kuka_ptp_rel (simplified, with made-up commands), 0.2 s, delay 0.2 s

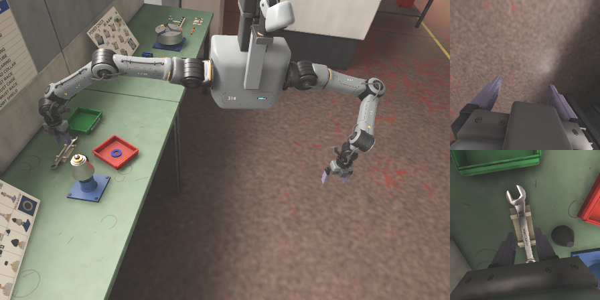R joints 152 73 103 58 22 46 122, 68 -862 972, 0 1 -100, 22 98 1, 40. L joints -10 81 -11 119 -75 -18 116, 298 444 917, 0 0 -100, 0 -100 0, 94. Torso joints 499. Base. Camera 1147 -259 2043, -68 12 -72, 9 99 8

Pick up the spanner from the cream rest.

R: PTP_REL {A1 0.03, A2 0.06, A3 -0.07, A4 -0.07, A5 0.03, A6 0.03, A7 -0.01}
L: PTP_REL {A1 -0.21, A2 0.18, A3 0.07, A4 0.05, A5 0.17, A6 0.08, A7 0.02}
